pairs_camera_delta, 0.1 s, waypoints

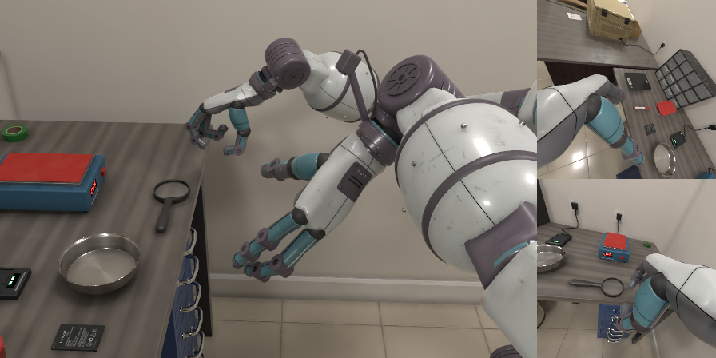R -117 -60 1402, -19 94 28, -94 -26 22, 22, tips 24 29 133, 25 88 135, 8 54 93. L -10 45 833, -71 26 65, 20 -81 55, 119, tips 21 14 152, 30 -130 154, 6 -130 154. Camera 823, 0 -83 -55

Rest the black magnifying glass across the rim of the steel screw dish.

R: position x=-14 y=+14 z=-7 rotation rx=-0.4 ry=-0.1 rz=+0.4 grip=-1 thumb thumb_x=+0 thumb_y=-1 thumb_z=+0 index index_x=+0 index_y=+0 index_z=-1 middle middle_x=+0 middle_y=+1 middle_z=+0 | L: position x=+0 y=+0 z=+0
